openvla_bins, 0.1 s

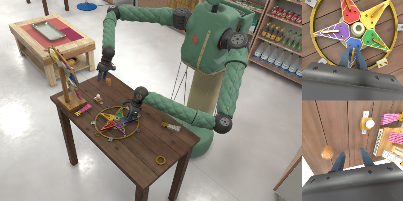R -349 -153 1714, -32 81 50, -47 32 -82, 47. L -145 110 1549, -41 72 56, -16 -66 73, 21. Base. Camera 1159, 8 -74 -66

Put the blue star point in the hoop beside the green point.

128 128 128 128 128 128 109 134 125 124 126 131 128 50 128 128 128
